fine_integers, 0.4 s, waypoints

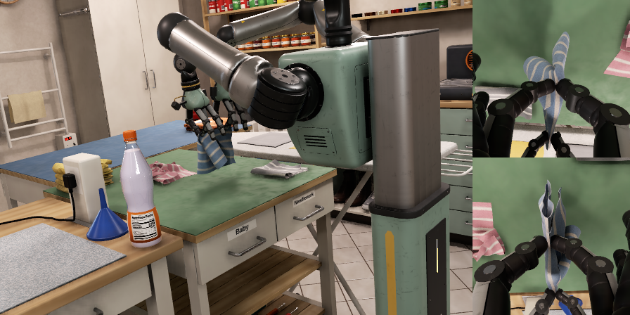R 602 -130 1043, 1 13 -99, -100 0 -1, 0, tips 0 -12 144, 23 78 145, 0 5 147, -23 77 145. L 599 -18 1043, -1 -12 -99, 100 -1 -1, 0, tips 0 14 144, 23 -77 145, 0 -3 144, -23 -77 145. Base. Camera -604 1096 1347, 67 -70 -24, -74 -67 -10
60156,-13000,104345,-21499,21558,1271,8,0,-1247,14440,2303,7848,14520,0,531,14704,-2303,7738,14504,59918,-1848,104289,21778,21489,-1340,0,0,1408,14382,2303,-7739,14495,0,-294,14422,-2303,-7737,14509,0,0,0

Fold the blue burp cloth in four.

60169,-13227,104363,-21882,21192,1312,0,0,-198,13998,2303,7839,14527,0,-1196,13742,-2303,7806,14499,59490,-2039,104327,21349,21795,-1288,0,0,577,14055,2303,-7805,14491,0,802,13899,-2303,-7746,14502,-9,-21,1
